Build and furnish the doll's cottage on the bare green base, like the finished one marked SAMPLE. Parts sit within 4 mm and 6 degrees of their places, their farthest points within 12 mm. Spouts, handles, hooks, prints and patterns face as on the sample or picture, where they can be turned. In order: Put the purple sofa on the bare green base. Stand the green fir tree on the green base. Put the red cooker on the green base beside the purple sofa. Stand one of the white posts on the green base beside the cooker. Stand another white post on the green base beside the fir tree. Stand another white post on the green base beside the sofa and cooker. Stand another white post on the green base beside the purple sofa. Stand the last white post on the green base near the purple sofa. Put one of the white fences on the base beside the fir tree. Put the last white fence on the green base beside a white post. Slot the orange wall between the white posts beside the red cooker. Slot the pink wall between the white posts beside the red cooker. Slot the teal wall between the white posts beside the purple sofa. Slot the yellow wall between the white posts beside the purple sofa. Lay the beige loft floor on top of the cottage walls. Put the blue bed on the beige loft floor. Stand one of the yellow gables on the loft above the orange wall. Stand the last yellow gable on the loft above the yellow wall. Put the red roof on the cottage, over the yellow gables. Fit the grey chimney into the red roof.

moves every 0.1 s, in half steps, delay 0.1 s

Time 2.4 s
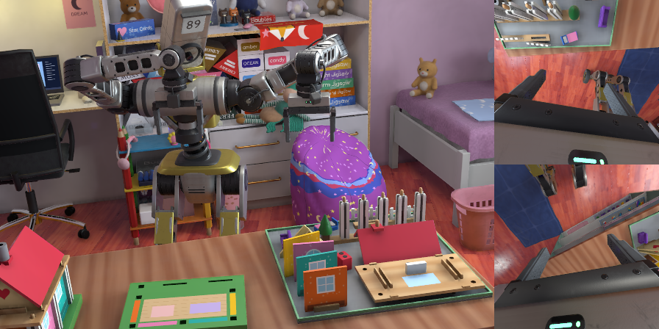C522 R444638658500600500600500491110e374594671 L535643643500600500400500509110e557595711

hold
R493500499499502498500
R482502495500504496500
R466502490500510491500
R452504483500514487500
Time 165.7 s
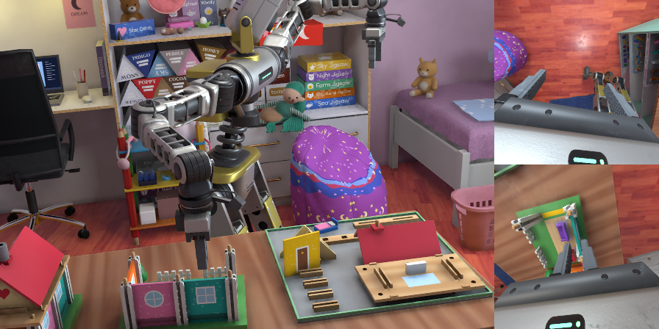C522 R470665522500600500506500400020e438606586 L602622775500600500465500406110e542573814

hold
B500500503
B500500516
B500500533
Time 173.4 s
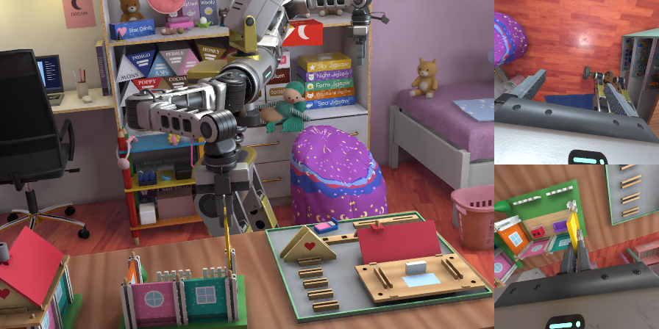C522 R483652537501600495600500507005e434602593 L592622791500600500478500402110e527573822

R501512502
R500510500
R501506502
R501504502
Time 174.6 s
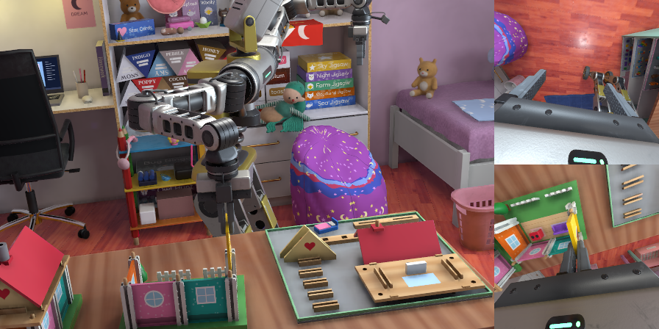C522 R483655537500600497600500506005e435602593 L592622791500600500478500402110e527573822

R500526496504500500500
R501542497504500500500
R499556498
R500564500
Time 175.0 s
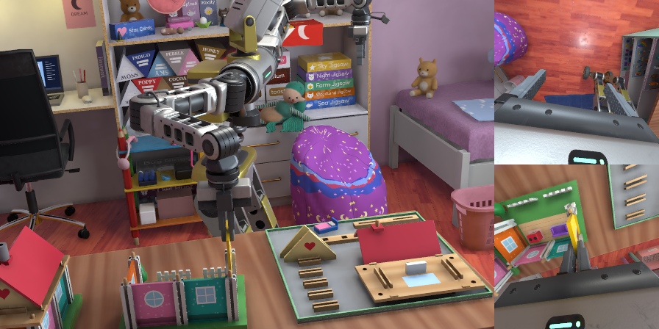C522 R483663536500600500600500506005e437603591 L592622791500600500478500402110e527573822

R500568500e505514496
R500562500
R500552500
R500536500
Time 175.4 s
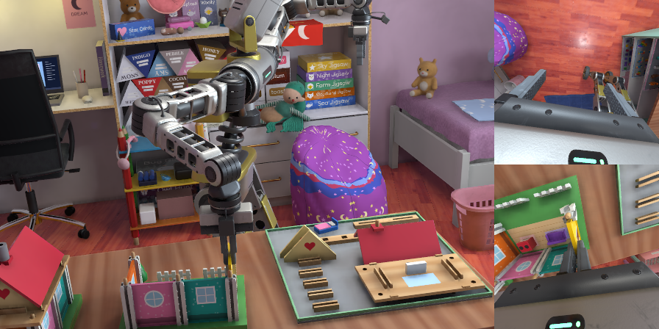C522 R483677536500600500600500506005e439605590 L592621791500600500478500402110e527573822

R500522500
R500510500
hold
hold
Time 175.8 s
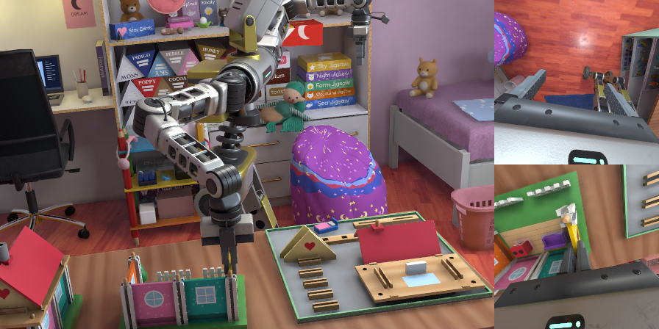C522 R483681536500600500600500506005e439605590 L592622791500600500478500402110e527573822

R500500500
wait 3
R500500500500500500515
hold
hold
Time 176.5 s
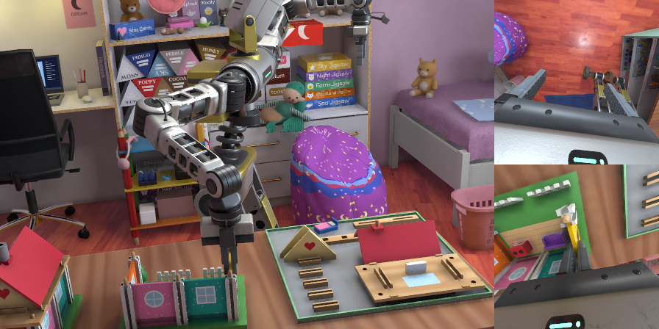C522 R483681536500600500600500506020e439605590 L592622791500600500478500402110e527573822

hold
hold
R500488500
R500470500
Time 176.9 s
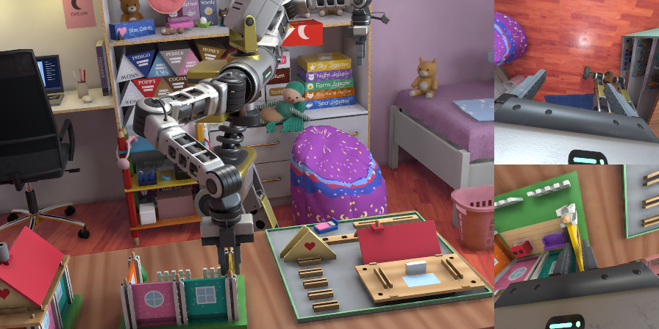C522 R483680536500600500600500506020e439605590 L592622791500600500478500402110e527573822

R506448504500502500500
R516434506500508500506
R543452510503518501500
R572482516506528499500
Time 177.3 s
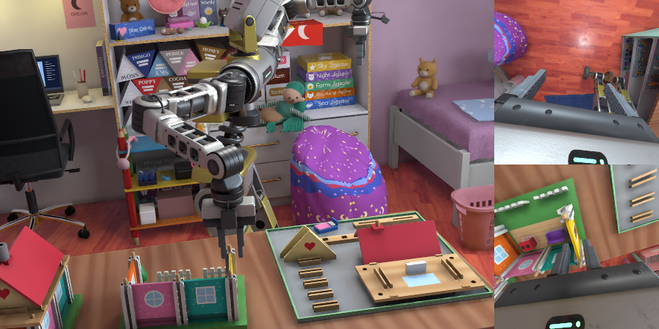C522 R488668537500600500600500500026e439603590 L592622791500600500478500402110e527573822

R590504521506534499500
R590512521506536499500e550516471
R590514521506536499500
R590514521505536497500
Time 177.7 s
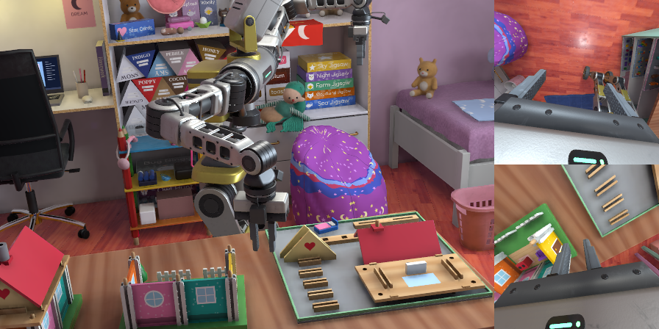C522 R505669541501600505597500477026e447605585 L592622791500600500478500402110e527573822

R590514521505536497500
R590512521507536496500
R590512521507536496500
R589514519505536496500
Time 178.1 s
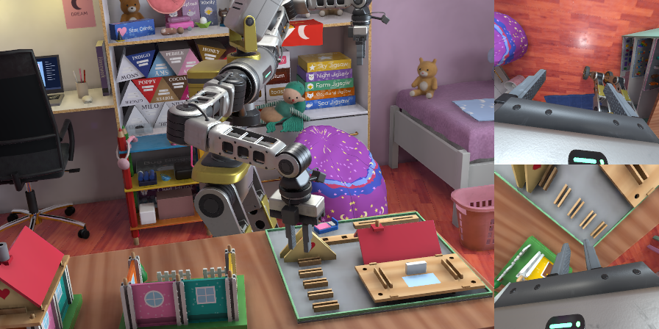C522 R525672546505599509587500452026e460607580 L592622791500600500478500402110e527573822

R589514519505534496500
R589512519505534496500
R592512520505536496500
R592512520504536494500
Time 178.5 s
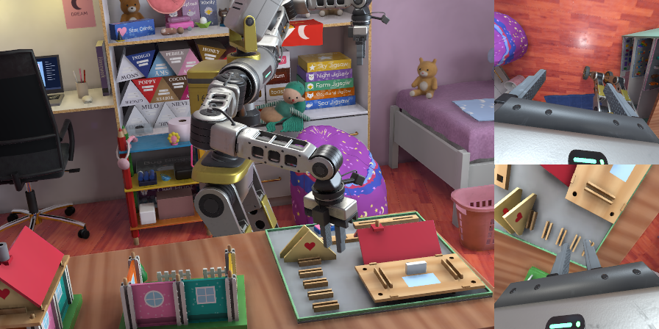C522 R547676550511599511569500428026e477611577 L592622791500600500478500402110e527573822

R591512518504536494500
R589512519504536494500e562506503
R591514518502536495500
R590512516502534495500
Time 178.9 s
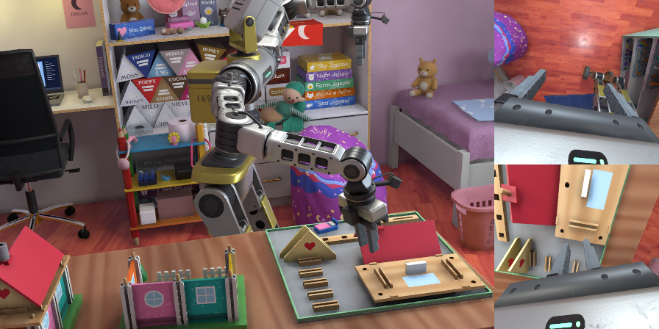C522 R567678554518598509547500412026e492613578 L592622791500600500478500402110e527574822

R588514517502534495500
R586512516501534493500
R576518514501530493500
R562528512500524496500
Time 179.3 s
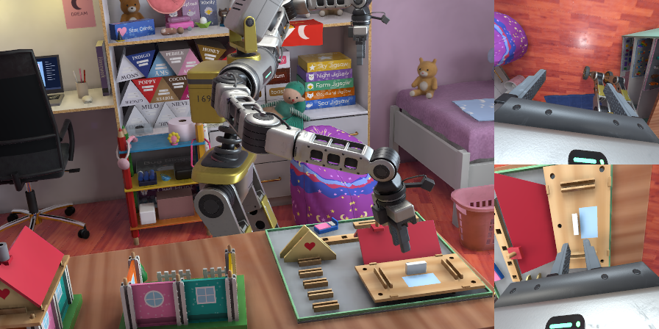C522 R585682558524597506524500403026e506616582 L592622791500600500478500402110e527573822

R542532509501516497500
R520530504499508498500
R506520499
R503512501
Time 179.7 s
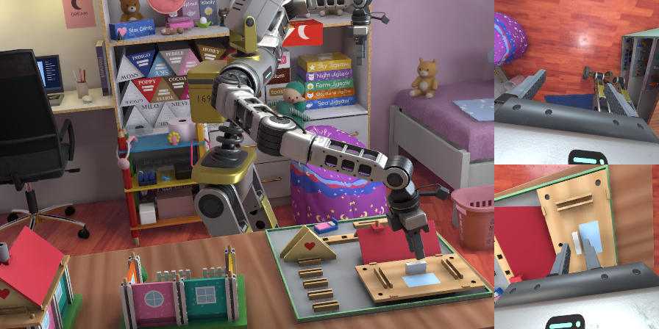C522 R591688559525597504516500401026e512619585 L592622791500600500478500402110e527573822

hold
hold
hold
hold
R497508499502500499500
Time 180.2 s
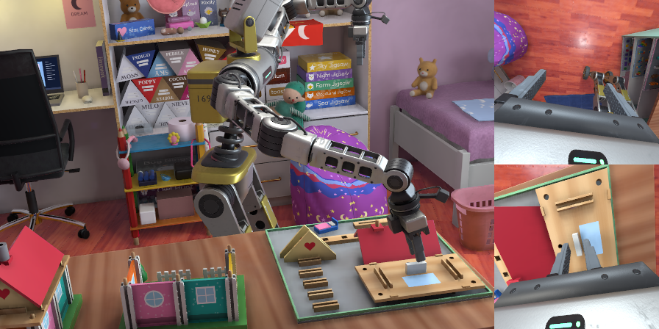C522 R591688559525597504516499401026e513619585 L592622791500600500478500402110e527573822

R496520500
R497534499
R500540500
R501534502
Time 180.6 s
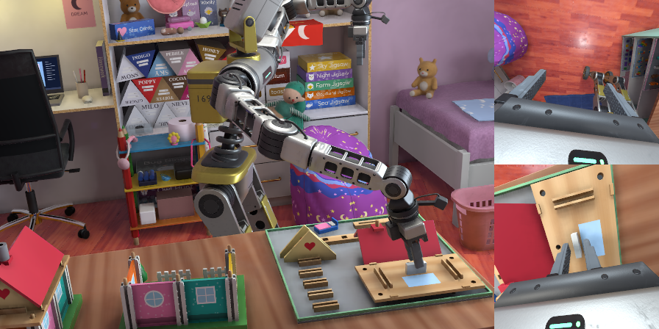C522 R591695559526597504516500401026e514622586 L592622791500600500478500402110e527573822

R501524502
R500512500
hold
hold
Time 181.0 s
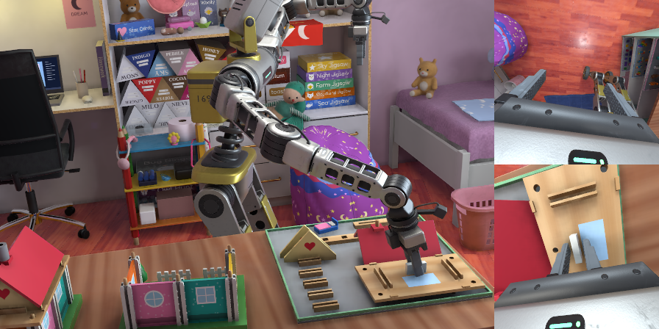C522 R591698559526597504516500401026e514624587 L592622791500600500478500402110e527573822

R500500500500502500474
hold
R500500500500500500500
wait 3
R500482500
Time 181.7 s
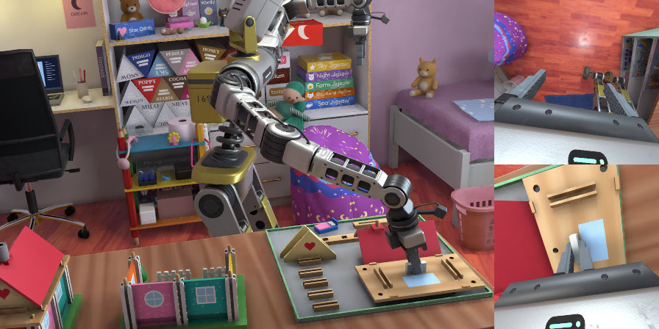C522 R591698559526597504516500401011e514624587 L592622791500600500478500402110e527573822

R497464499
R489448496500506500500
R479444494500516500500
R466456490500524500500
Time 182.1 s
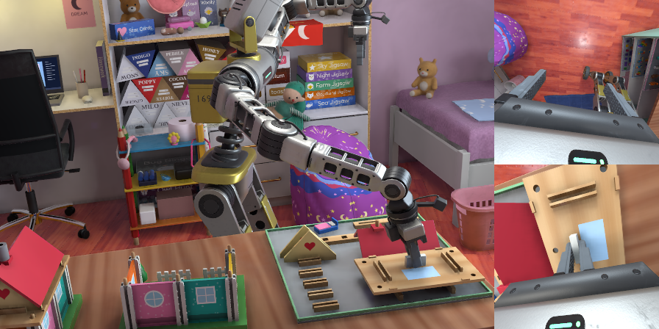C522 R589690559526597503513500401011e509619583 L592622791500600500478500402110e527573822

R455474489500530500500
R450482489500536500500
R447484488502536499500
R447482488502536499500
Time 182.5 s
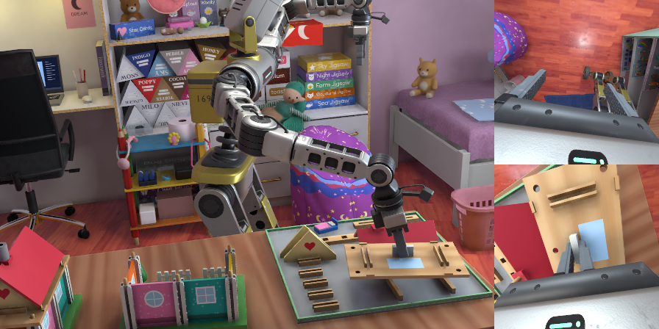C522 R579684556526597497488500401011e496615579 L592622791500600500478500402110e527573822

R448482485500538500500
R449482487500538500500
R447484488501536502500
R445484487501536502500
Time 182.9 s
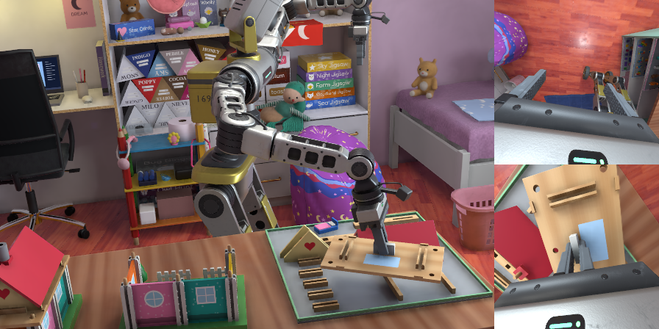C522 R568681553525596490461500408011e485613577 L592622791500600500478500402110e527573822

R446482486500536500500
R447482488500536500500
R447482488500536500500
R447484488500538500500
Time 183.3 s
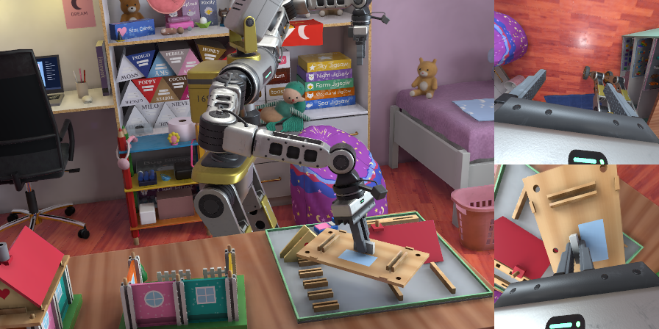C522 R556677551521597484438501422011e475611577 L592622791500600500478500402110e527573822

R446484489500538500500
R446484489501536502500
R445482487501536502500
R447482488500536500500
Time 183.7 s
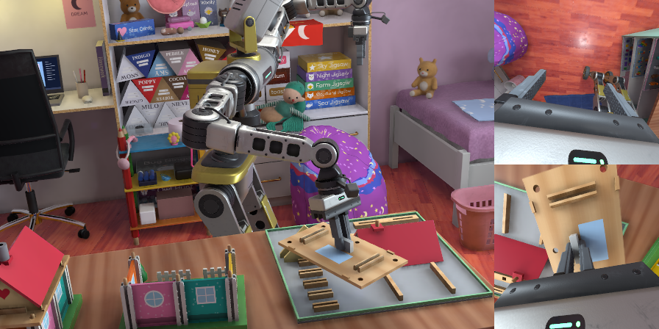C522 R544674548515597479418500442011e466609578 L592622791500600500478500402110e527573822

R447482488500536500500
R446484489500536500500
R446484489500536500500
R446484489501536502500
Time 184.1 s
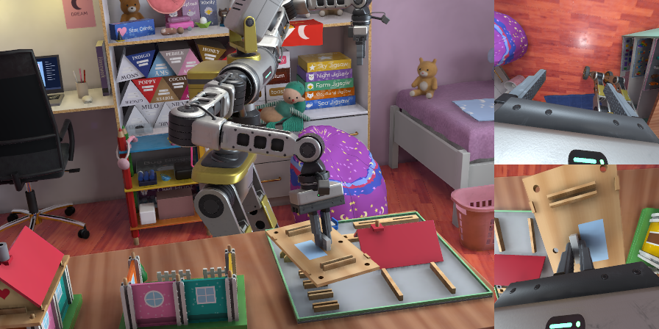C522 R532670545509597476405501467011e458607580 L592622791500600500478500402110e527573822

R446482489501536502500
R446482489500538500500
R446484489500538500500e469500510
R446484490500536500500e472504511
